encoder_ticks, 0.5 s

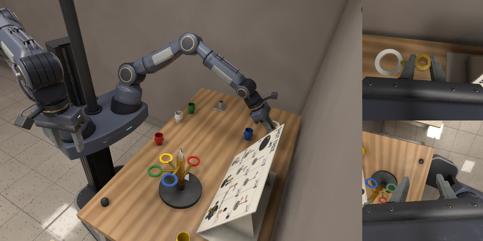R joints -45 12 -52 83 -10 87 54, 422 -299 360, 0 0 -100, -87 -50 0, 54. L joints 19 50 3 60 -34 24 13, 735 427 150, 65 16 -75, 23 -97 0, 27. Torso joints 580. Base. Camera 956 -454 816, -51 60 -61, 75 66 2
1531,2184,1452,2996,1929,3039,2668,54,2261,2619,2085,2731,1665,2324,2199,27,580,0,0,2048

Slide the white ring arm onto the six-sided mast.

1532,2185,1452,2996,1929,3039,2667,54,2448,2498,2386,2784,1774,2482,1796,19,580,0,0,2048
